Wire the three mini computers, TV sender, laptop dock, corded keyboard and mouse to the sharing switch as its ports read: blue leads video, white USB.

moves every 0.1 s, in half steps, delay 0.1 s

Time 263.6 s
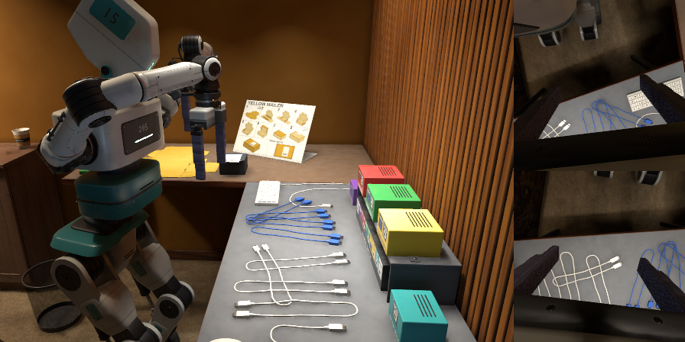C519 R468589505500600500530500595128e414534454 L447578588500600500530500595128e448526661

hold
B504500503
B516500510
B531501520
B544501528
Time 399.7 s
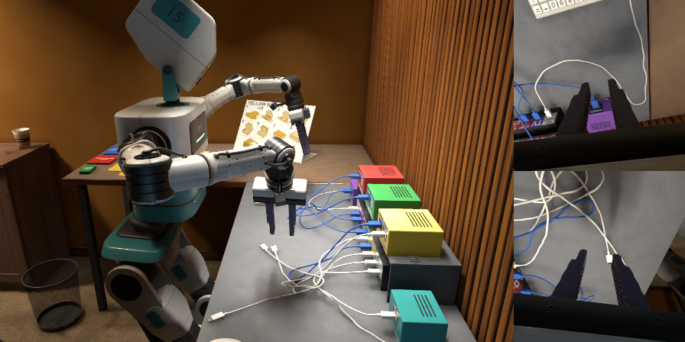C519 R514629491504593537401500512041e451564421 L546614623523597495519500598030e477557678

R484524547508438502500e559500528
R484524547508438502500e558502530
R484522547508436502500
R484522547508436502500
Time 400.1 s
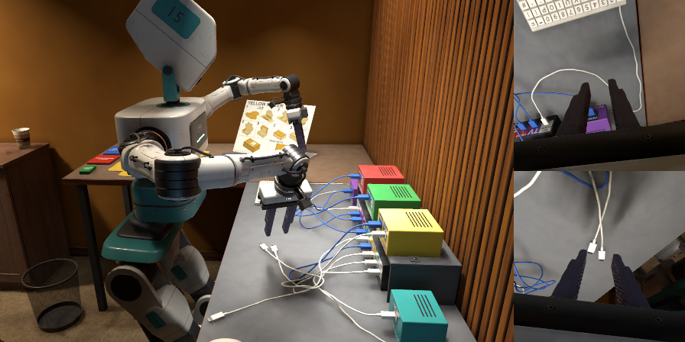C519 R510634501484590540406499465041e463564427 L544614627521598496520500598030e475558680

R484524547507438504500
R484524547505438503500
R485524544505440503500e563512560
R489530532503458503500
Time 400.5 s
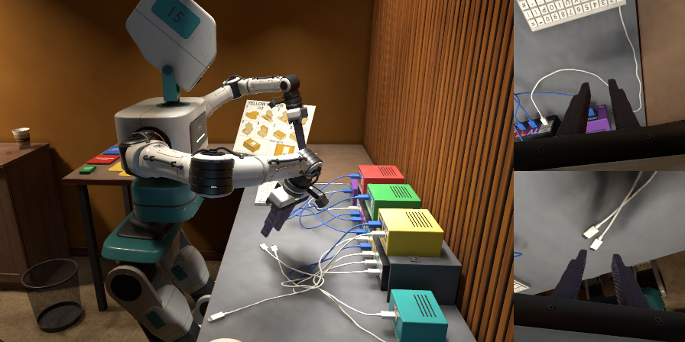C519 R507640511464588531434499425041e478568438 L544614627521598496520500598030e475558679

R493534519501476502500
R497524505 L500500500
hold
R500500500501500498500
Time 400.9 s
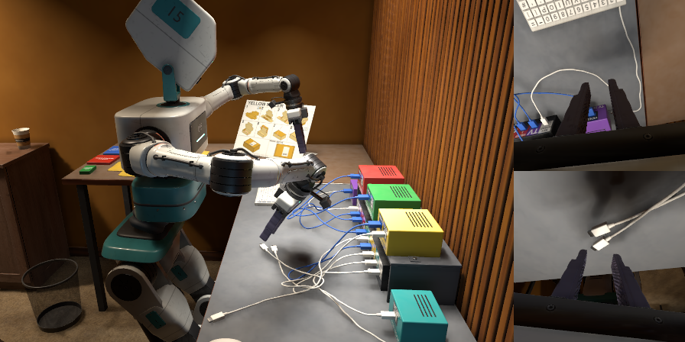C519 R505646516455586524452499412041e485571446 L544614627520598496520500598030e475558679

hold
R500500500500500500504
R495510503
R490520506500498500500
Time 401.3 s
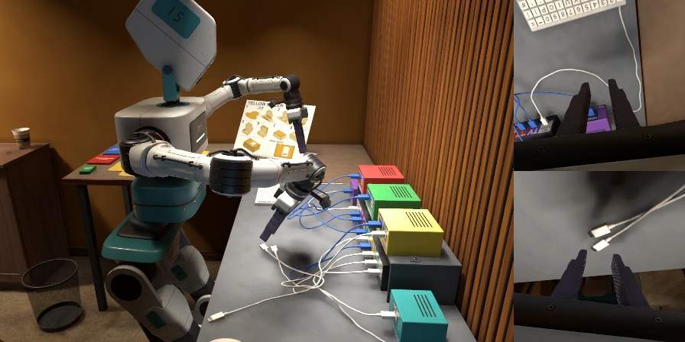C519 R505646516456587524452500412041e485571446 L544614627521598496520500598030e475558679

R488526507
R490526506
R493526504
R495524503
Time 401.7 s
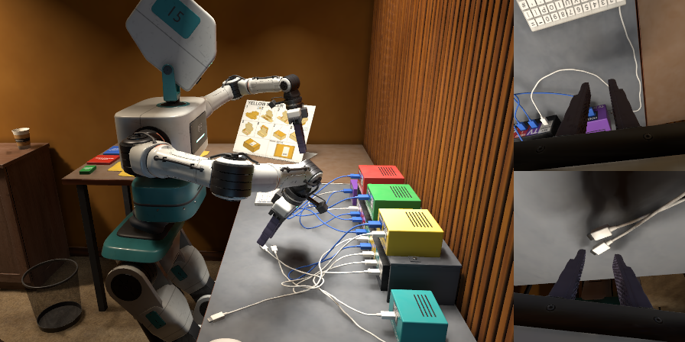C519 R503651518456587523453500412045e485574446 L544614627520598496520500598030e475558679

R498522501
R498520501e505504505
R500512500 Le501496498
hold
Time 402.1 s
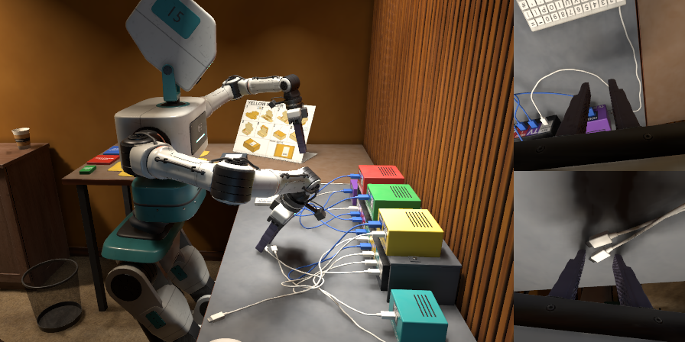C519 R502656518456587523453500412045e486576447 L544614627521598496520500598030e475559679

hold
R500502500500498500460
R500502500500498500460
R500500500500500500460
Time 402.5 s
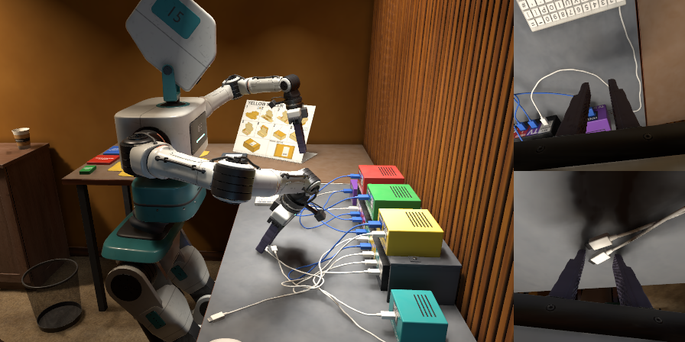C519 R502656518456587523453500412045e486575447 L544614627520598496520500598030e475558679

hold
R500500500500500500463
hold
hold
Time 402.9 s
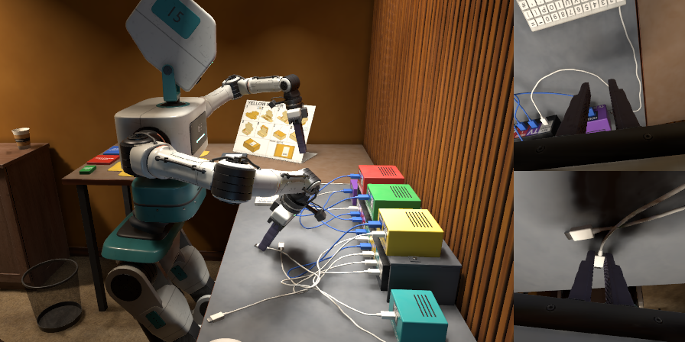C519 R502656518456587523453500412016e486575447 L544614627521598496520500598030e474558679

hold
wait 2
R500478500
R502456501500504500500
R512446503500522500500
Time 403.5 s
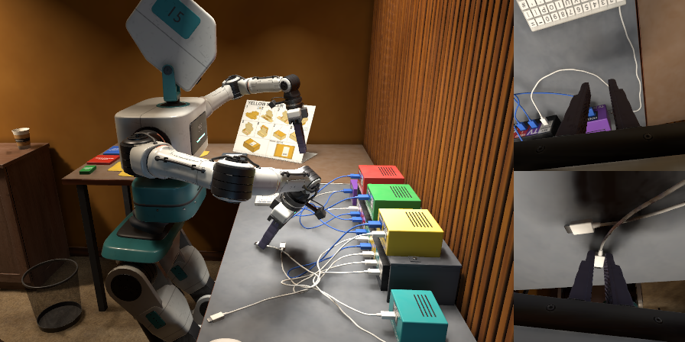C519 R502653518456587524453500412016e486575447 L544614627520598496520500598030e474558679

R522448502500542500500
R532464504502556501500
R536484505502564501500e467488467
R536492505502566501500e467488469
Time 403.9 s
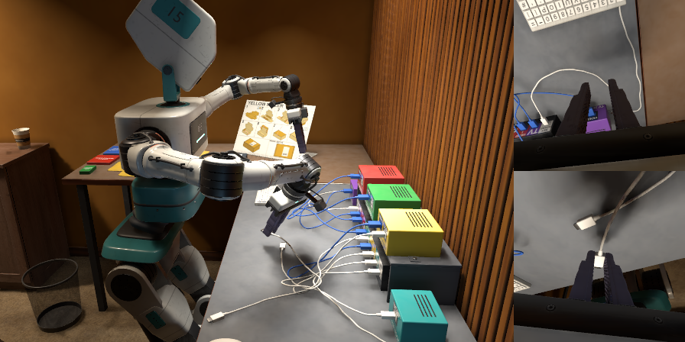C519 R507644519466587537426500432016e481571441 L544614627521598496520500598030e474558679

R538492504500566500500e465490468
R538492504500568500500e468492473
R538494504502568501500e471488478
R536494503502566501500
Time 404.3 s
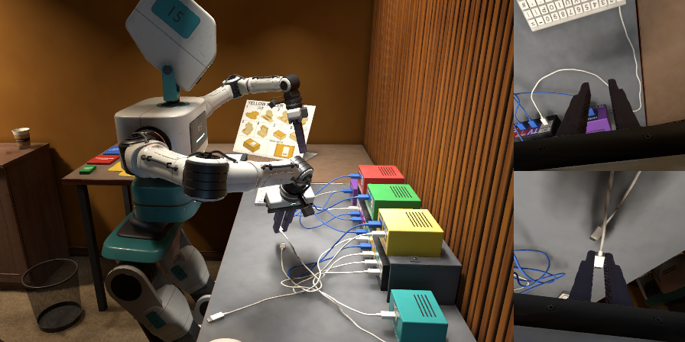C519 R516642520489586549403500477016e473568434 L544614627521598496520500598030e474558679

R537492501500566500500
R538492504500568500500
R538492504500568500500e497470503
R539494502502568501500e505464512
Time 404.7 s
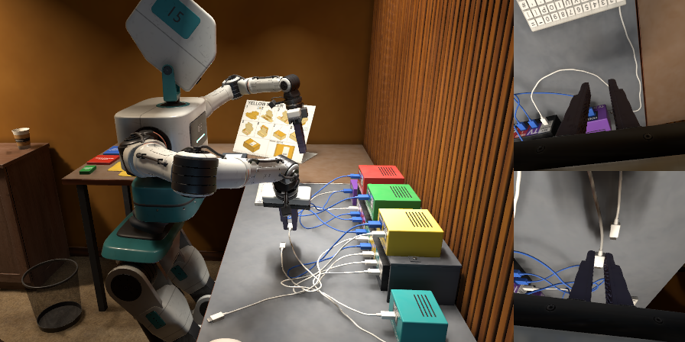C519 R524641520514586549404501528016e469565431 L544614627520598496520500598030e474558679

R537494501502568501500e511466515
R536492503500568500500
R538492504500568500500
R539494502502568501500
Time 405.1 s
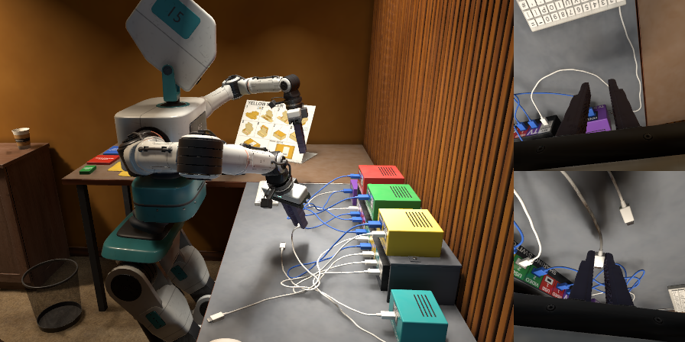C519 R532639521537586536429501571016e471557434 L544614627520598496520500598030e475558679

R541494502502568501500
R546494508500570500500
R554496514500568500500e564488581
R566500525501560498500
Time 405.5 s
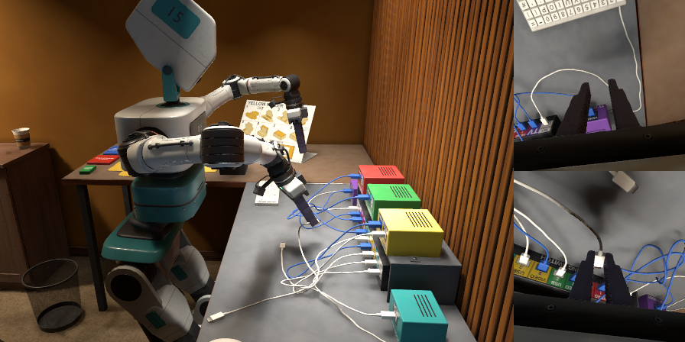C519 R542638523549586514473500596016e481556445 L544614627521598496520500598030e475558679

R575504536501548498500
R576508542502534501500
R572512541502520501500
R564524531501510498500
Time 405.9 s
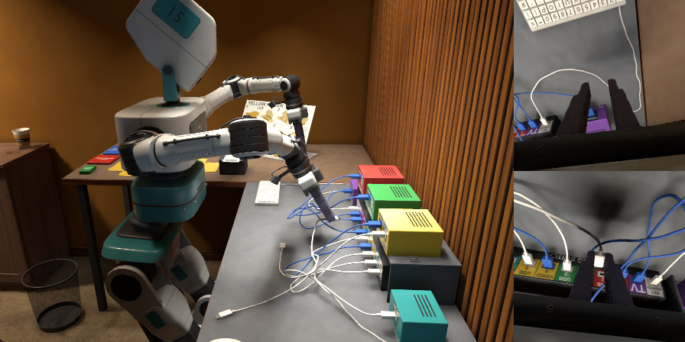C519 R558639531551586497505500600016e494557465 L544614627521598496520500598030e475558679

R557536519501506498500
R549536509e513528530
R539528502e507516520
R523516500
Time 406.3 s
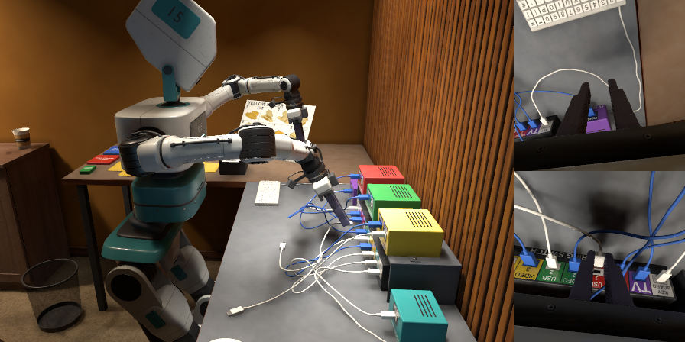C519 R569646534551586495510500600016e499563476 L544614627521598496520500598030e475558679

hold
hold
hold
hold
R508500500
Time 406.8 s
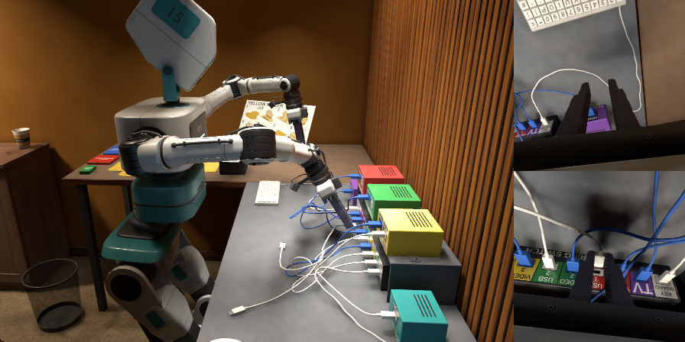C519 R571648534551586495509500600016e499565477 L544614627521598496520500598030e474558679

R517500498
R517500498
R515500500
R515500500
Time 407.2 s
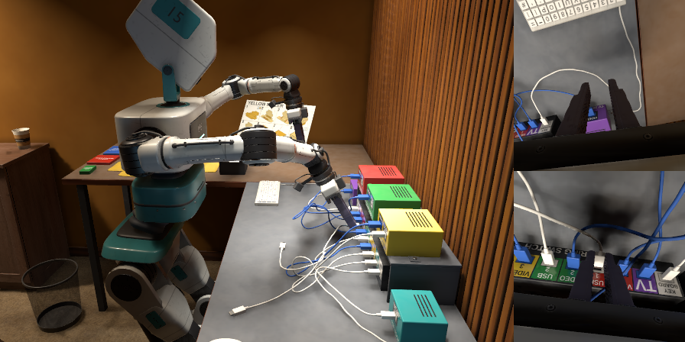C519 R574647534551586495509500600016e499565478 L544614627521598496520500598030e474558679

R516498500501500498500
R519496499
R523496498
R530494497500500494500
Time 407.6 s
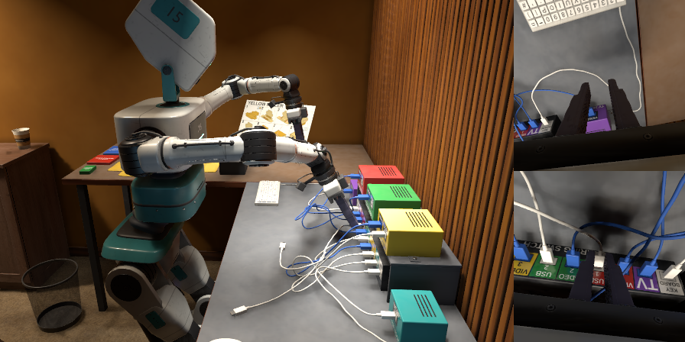C519 R576647534550586495509500600016e500566479 L544614627521598496520500598030e474558679

R534494496
R534494496501500490500
hold
hold
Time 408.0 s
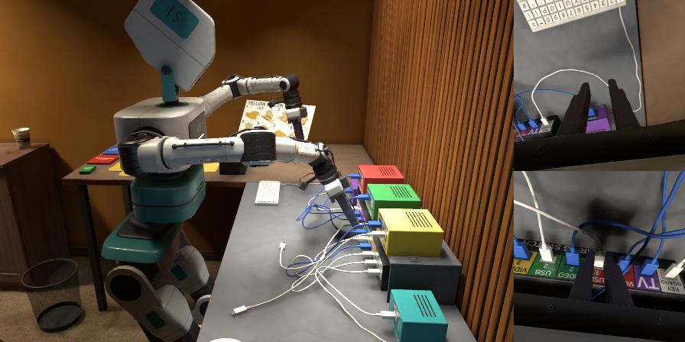C519 R577647534550586495509500600016e500567480 L543614627521598496520500598030e474558679

R523494498500500492500
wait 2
R517496498500500494500
R511496499501500496500
R504498499
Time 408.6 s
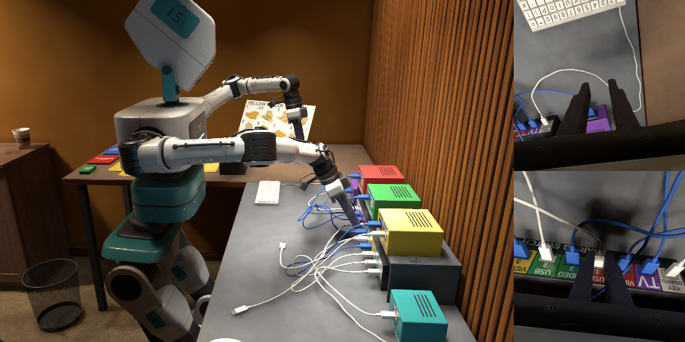C519 R577647534550586495510500600016e500567480 L544614627521598496520500598030e474558679

R500498500501500498510
R498498501
hold
hold
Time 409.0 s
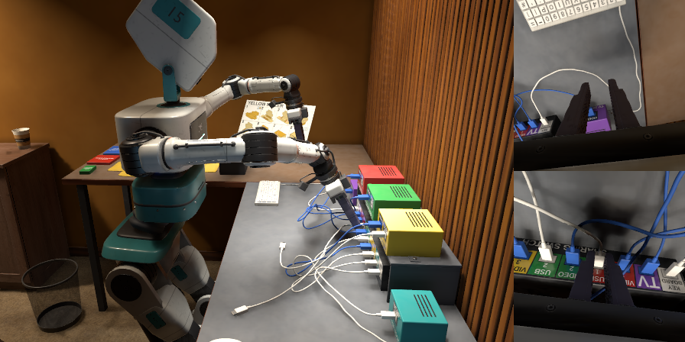C519 R577647534550586495510500600016e500567479 L544614627520598496520500598030e475558679

hold
R501500498
hold
hold
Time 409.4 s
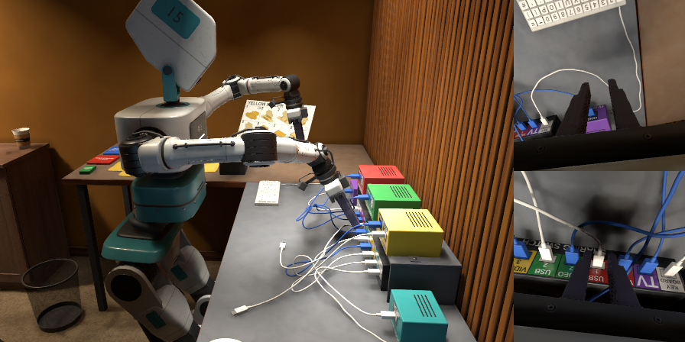C519 R577647534551586496510500600026e500567479 L544614627521598496520500598030e474558679

hold
R487484501
R474466504e493466488
R464450505
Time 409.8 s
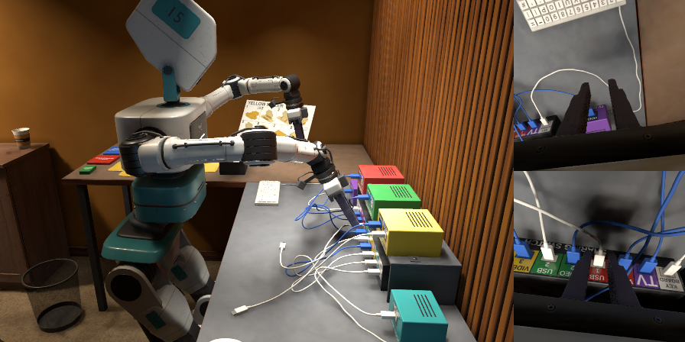C519 R575645534551586495510500600026e500566478 L544614627520598496520500598030e474558679

R455442505499498502500
R450432503499492502500
R443426506500482500500
R433422503500468500500
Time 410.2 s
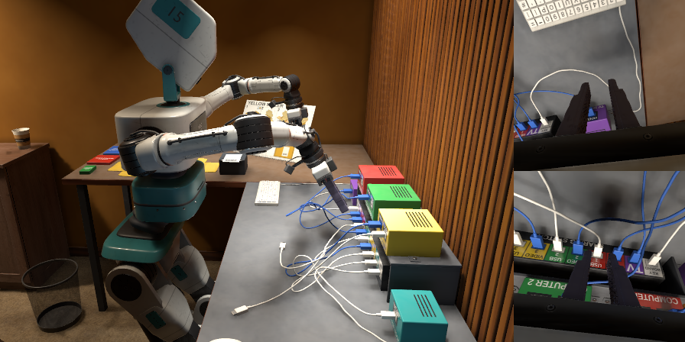C519 R565631535551586498505500600026e497556473 L544614627520598496520500598030e474558679

R426426499499452502500e455458426
R421448492499442502500
R422474484499438502500
R426502476499436502500
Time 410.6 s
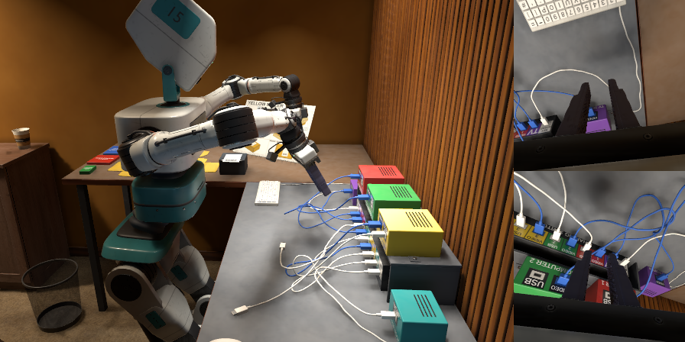C519 R548618534549586516469500595026e488549457 L544614627520598496520500598030e474558679

R429526469499434502500
R433546464499434502500e442546421
R434558460499436502500e443548433
R436564459499436502500e446550445
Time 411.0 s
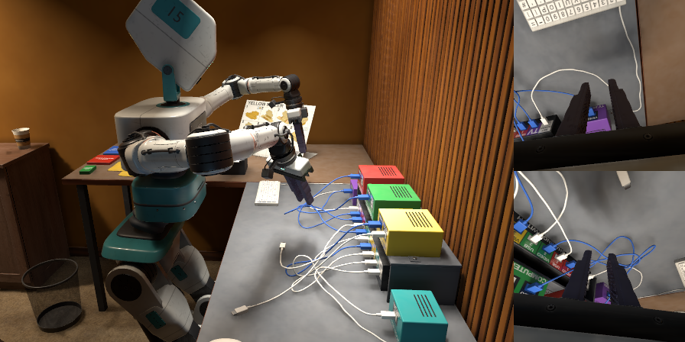C519 R533624526535586536428500569026e475556438 L544614627521598496520500598030e474558679

R438564459499436502500
R442560462500438500500
R447558464498444499500
R463552474498462499500
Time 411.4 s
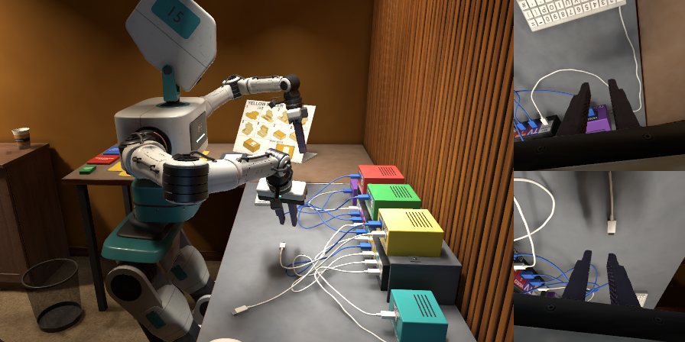C519 R520638518514586548404500529026e465567428 L544614627520598496520500598030e474558679

R481544487498480499500
R493526496
hold
R500500500500500500500
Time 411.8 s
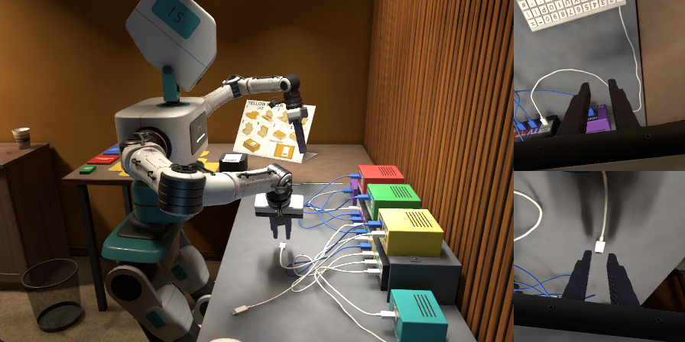C519 R516646515508587549401500516026e462572426 L544614627521598496520500598030e474558679

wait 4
R502500501
hold
hold
hold
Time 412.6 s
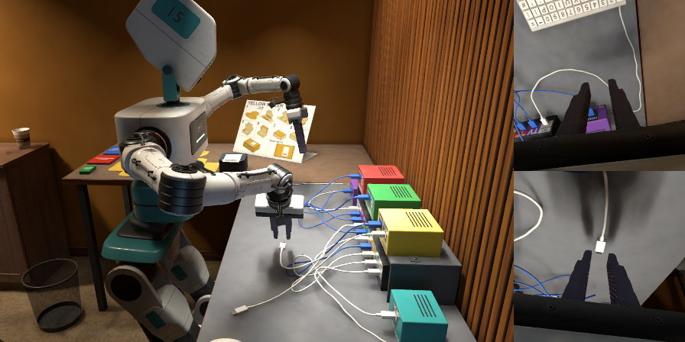C519 R516646515508587549401500516026e463572426 L544614627521598496520500598030e474558679

R502514509
R502530517
R502538517499502502500
R501536513e516506508
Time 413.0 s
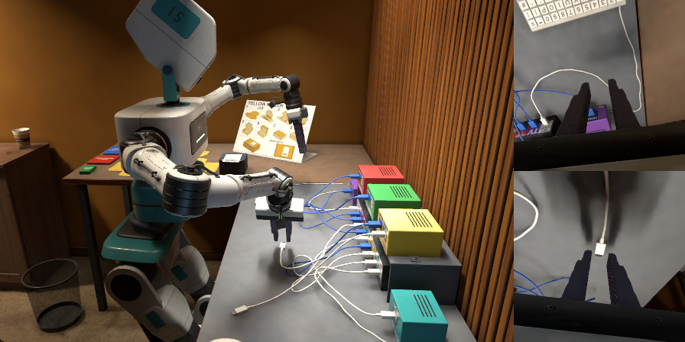C519 R517650517508587549401500516026e464573427 L544614627520598496520500598030e474558679

R500532506
R501524502
R500514500
hold
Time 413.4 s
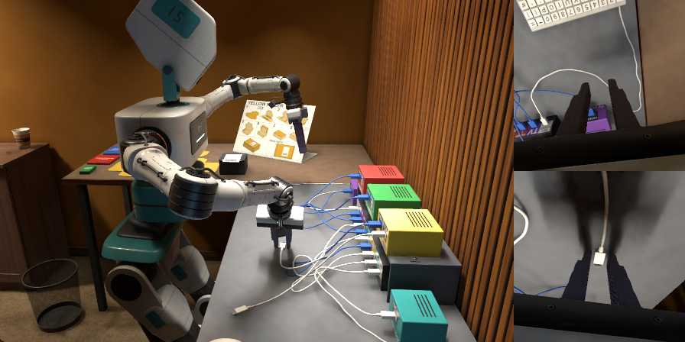C519 R517656519508587549401499517026e467575429 L544614627521598496520500598030e475558679

hold
R498500499500500500474
hold
hold
hold
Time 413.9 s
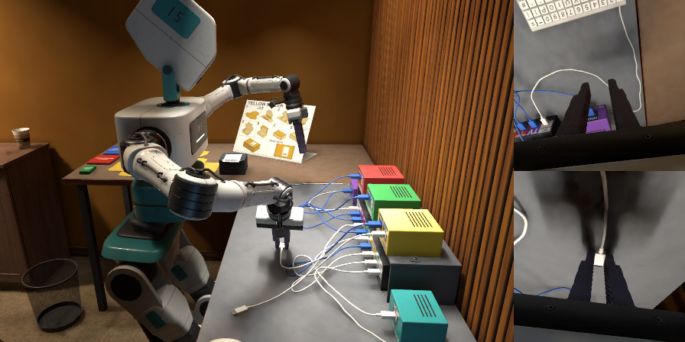C519 R517656519508587549401499517016e467575429 L544614627520598496520500598030e474558679

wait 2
R502480501
R502456501
R500432500
R503416503500504500500e491462496
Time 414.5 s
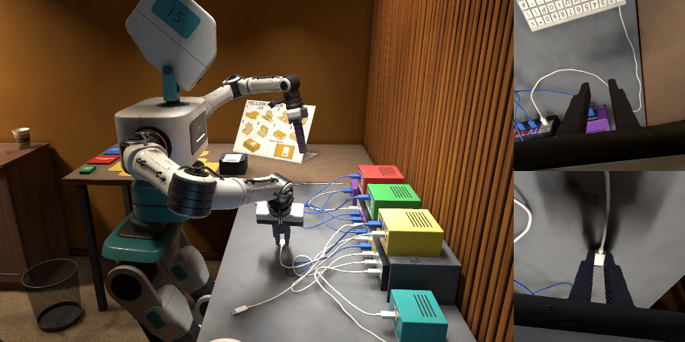C519 R517652519508587549401499517016e466574429 L544614627520598496520500598030e474558679

R521414516500518500500
R541418531502534501500
R559426544502548501500
R569432551501560498500
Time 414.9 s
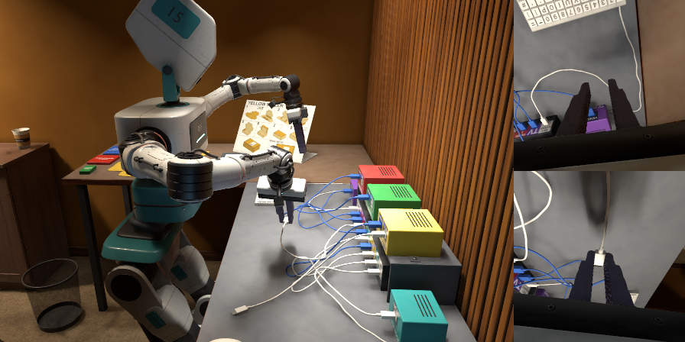C519 R521633522514587548405499530016e467565430 L544614627521598496520500598030e474558679

R574438557501564498500e556438562
R576446557502564499500e557436575
R575456555502564499500
R575466555501564498500
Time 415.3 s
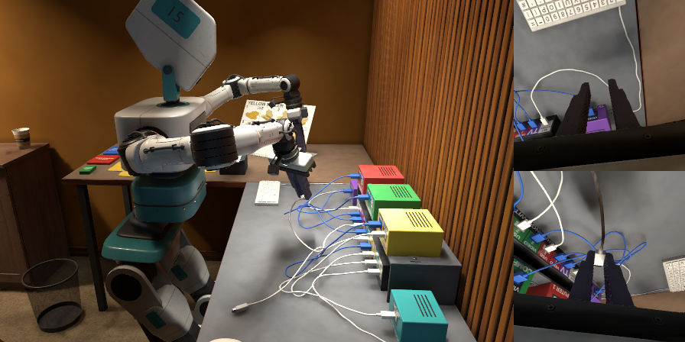C519 R537620534535586537428500569016e479553443 L544614627521598496520500598030e475558679

R575476555501566498500
R575484555501566498500
R573492554502564499500e542482631
R573496552502562499500e533494635
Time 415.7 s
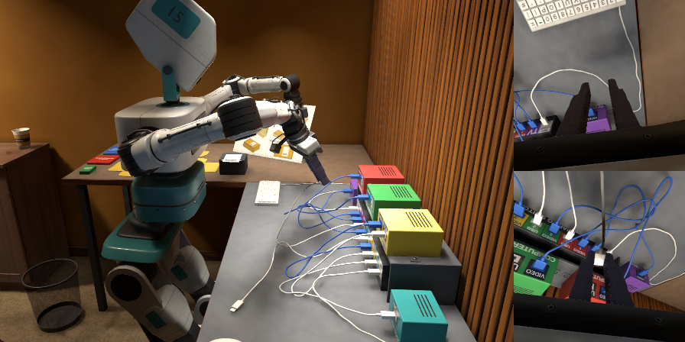C519 R553614546548586516469500595016e491545468 L544614627521598496520500598030e475558679

R570508541501550498500
R567520528501536498500
R557526511501520498500
R544524499
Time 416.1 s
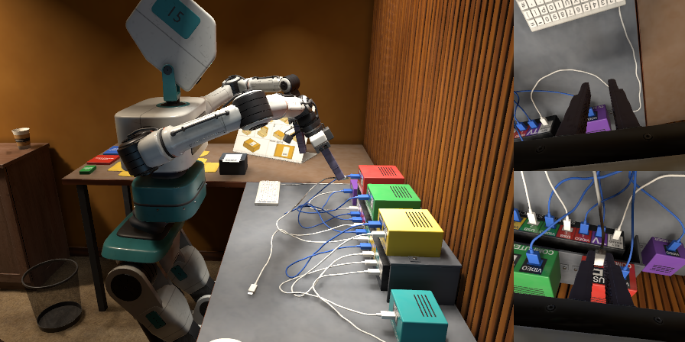C519 R569615556551586497506500600016e497547494 L544614627521598496520500598030e475558679

R524516496
R509506496
hold
hold
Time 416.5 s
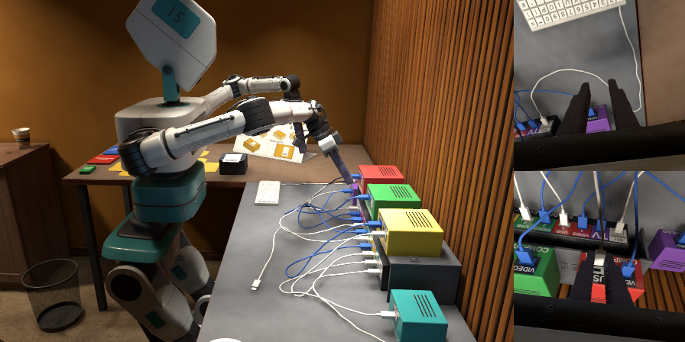C519 R575618556552586495509500600016e498551497 L544614627521598496520500598030e475558679

hold
hold
R506502500
R515502500501500502500
R516502500
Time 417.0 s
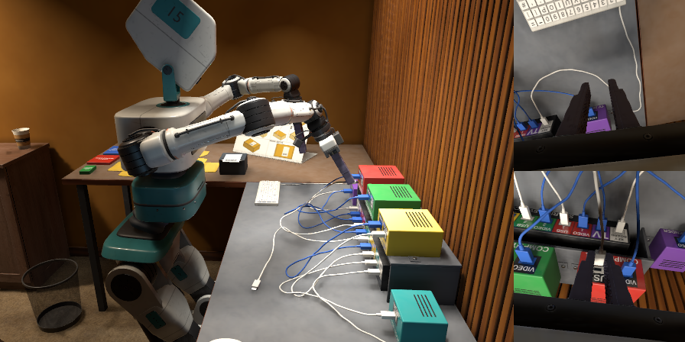C519 R576619556551586495509500600016e498552497 L544614627521598496520500598030e474558679

R515500500
R513498499
R515498500499500498500
R517498498
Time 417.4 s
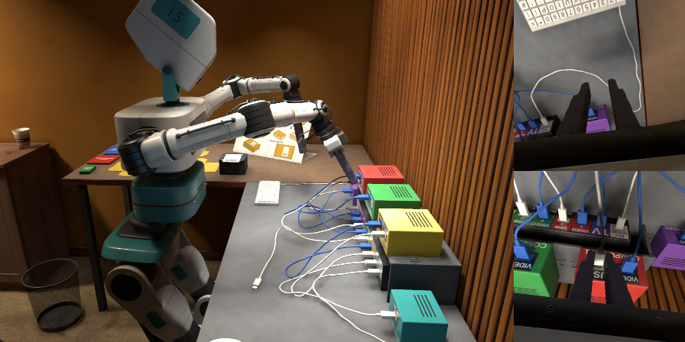C519 R578619556550586496509500600016e499553499 L544614627521598496520500598030e474558679

R523498498
R528496497502500494500
R534496496
R532496496
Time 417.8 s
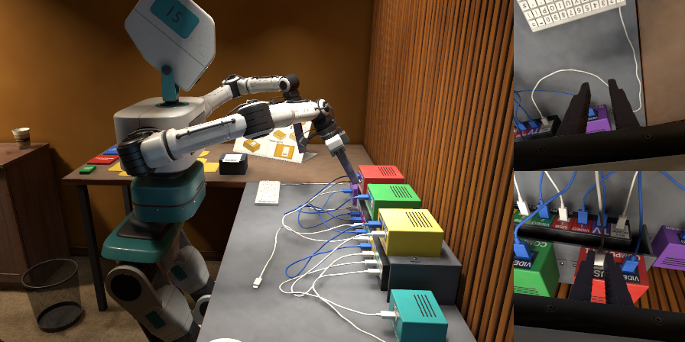C519 R579619556549587495510500600016e499555501 L543613627521598496520500598030e474558679

R532496496501500490500
hold
hold
hold
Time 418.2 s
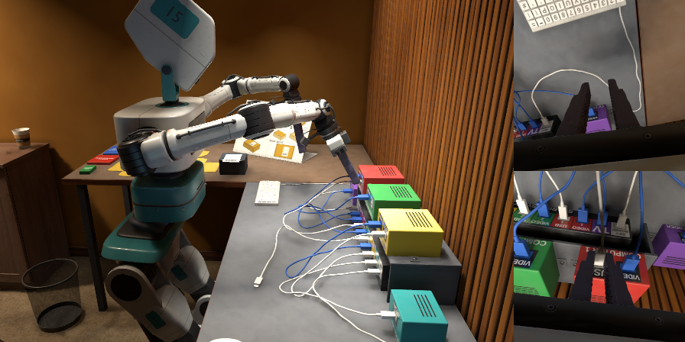C519 R580619555549587495510500600016e499555502 L543613627521598496520500598030e474558679

R530494497501500490500
R532494496
hold
R532492496
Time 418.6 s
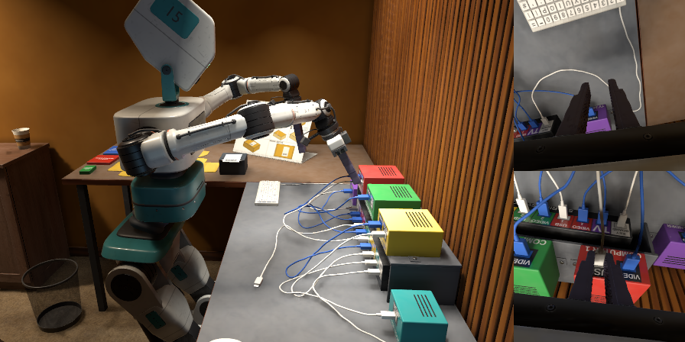C519 R580619555549587495510500600016e499555502 L543613627521598496520500598030e474558679

hold
R532494496501500488500
hold
hold
R536492495
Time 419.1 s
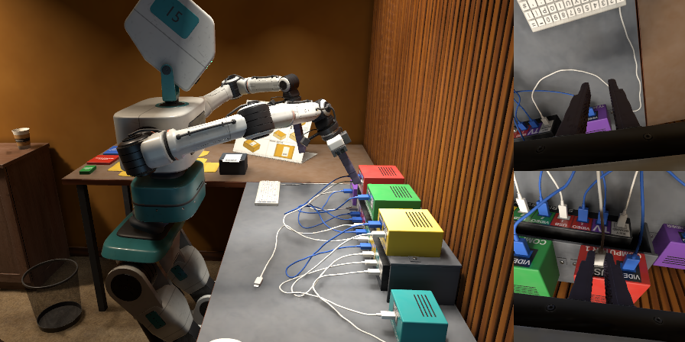C519 R580619555549587495509501600016e499555502 L543613627521598496520500598030e474558679

R540490496501500488500
hold
hold
R543490495502500486500
R547490496502500484500e499494502
